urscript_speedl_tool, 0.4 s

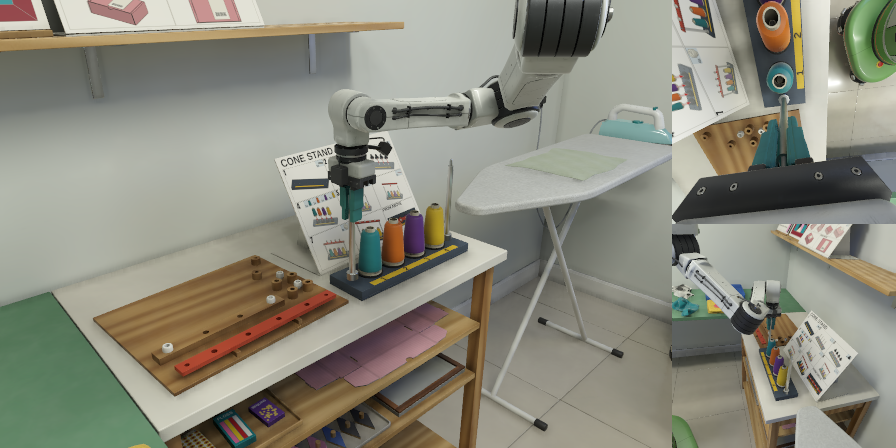R 26 410 1068, 0 100 0, 70 0 -71, 14. Base. Camera 1396, -1 38 93, 100 2 0

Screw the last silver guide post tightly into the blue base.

speedl(in_tool([0.001, -0.002, 0.000, 0.00, 0.00, 2.07]), a=5)
rq_move(255)
set_base([0.000, 0.000, 0.000])
